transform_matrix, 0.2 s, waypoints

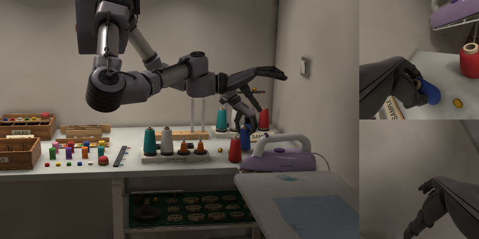R 506 -353 418, 80 -19 -57, 58 4 81, 96, tips 15 -12 123, 26 105 124, 5 106 125, -16 106 122, -40 102 103. L 606 295 99, 1 0 -100, -86 51 -1, 37, tips 15 -18 124, 23 -70 126, 5 -70 125, -11 -40 65, -27 -38 59. Base. Camera 84 -1675 704, 11 96 -26, 99 -11 1
right matrix: 0.129 0.583 0.802 0.506 0.981 0.042 -0.188 -0.353 -0.144 0.811 -0.567 0.418; gripper: 0.096; thumb: 0.015 -0.012 0.123; index: 0.026 0.105 0.124; middle: 0.005 0.106 0.125; ring: -0.016 0.106 0.122; little: -0.040 0.102 0.103
left matrix: -0.507 -0.862 0.007 0.606 -0.862 0.507 -0.001 0.295 -0.002 -0.007 -1.000 0.099; gripper: 0.037; thumb: 0.015 -0.018 0.124; index: 0.023 -0.070 0.126; middle: 0.005 -0.070 0.125; ring: -0.011 -0.040 0.065; little: -0.027 -0.038 0.059
base: 0.000 0.000 0.000

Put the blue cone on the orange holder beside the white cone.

right matrix: 0.128 0.583 0.802 0.506 0.982 0.041 -0.187 -0.353 -0.142 0.812 -0.567 0.419
left matrix: -0.515 -0.857 0.007 0.602 -0.857 0.515 -0.002 0.295 -0.002 -0.007 -1.000 0.124; gripper: 0.021; thumb: 0.016 -0.036 0.121; index: 0.022 -0.062 0.124; middle: 0.005 -0.062 0.123; ring: -0.011 -0.040 0.062; little: -0.027 -0.038 0.056
